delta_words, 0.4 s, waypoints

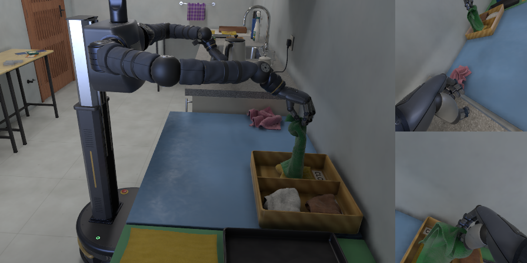R 363 432 1004, 27 96 -7, 93 -28 -24, 3, tips 9 42 122, 22 58 126, 4 62 127, -12 52 123, -28 53 109. L 114 457 1634, 0 100 0, -78 0 62, 30, tips 15 -25 124, 21 -69 125, 4 -70 125, -13 -70 122, -28 -71 109. Base. Camera 670, 1 43 90, 100 -2 0

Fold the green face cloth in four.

R right 27 down 23 near 4 tipnear 1 ccw 2 tipright 5 close 3t509524489i498483493m500488494r501495498l500500500 L right 0 close 1t500500500i500500500m500500500r500500500l500500500 B500500500
